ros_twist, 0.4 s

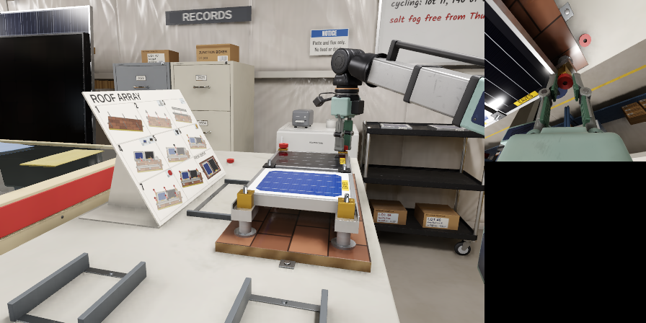R 437 511 991, 0 0 -100, 92 -38 0, 26. Base. Camera -542 378 1157, 89 41 -22, 42 -91 0

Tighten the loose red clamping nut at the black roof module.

twist: {linear: {x: 0.000, y: 0.000, z: 0.000}, angular: {x: 0.00, y: 0.00, z: -0.02}}
gripper: {position: 0.041}
cmd_vel: {linear: {x: 0.000, y: 0.000}, angular: {z: 0.000}}
